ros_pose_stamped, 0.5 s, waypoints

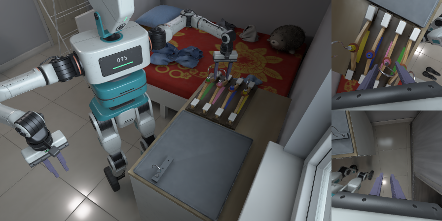R 398 -404 1028, 0 0 -100, 17 -99 0, 26. L 224 580 942, 0 0 -100, -55 -83 0, 62. Base. Camera 988 -308 1772, -60 38 -70, 55 84 -2
right_pose: {position: {x: 0.3978, y: -0.4037, z: 1.0284}, orientation: {x: -0.996, y: -0.086, z: 0.001, w: 0.001}}
right_gripper: {position: 0.0261}
left_pose: {position: {x: 0.2239, y: 0.5802, z: 0.9418}, orientation: {x: 0.957, y: -0.290, z: 0.000, w: 0.001}}
left_gripper: {position: 0.0622}
base: {forward: 0.0000, left: 0.0000, turn_left: 0.000}

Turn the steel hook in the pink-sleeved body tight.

right_pose: {position: {x: 0.3975, y: -0.4046, z: 1.0287}, orientation: {x: -0.996, y: -0.086, z: 0.001, w: 0.001}}
left_pose: {position: {x: 0.2239, y: 0.5800, z: 0.9415}, orientation: {x: 0.970, y: -0.244, z: 0.001, w: -0.001}}
left_gripper: {position: 0.0098}
base: {forward: 0.0000, left: 0.0001, turn_left: 0.000}
